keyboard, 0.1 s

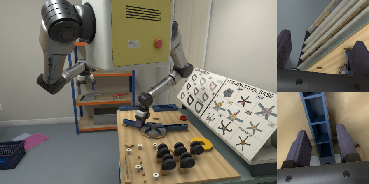R 19 525 1019, -16 98 8, 46 1 89, 44. L -351 330 1127, 0 100 0, 78 0 62, 94. Base. Camera 1406, 0 29 96, 100 -1 0

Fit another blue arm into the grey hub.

R> a2 r15 w9 e4
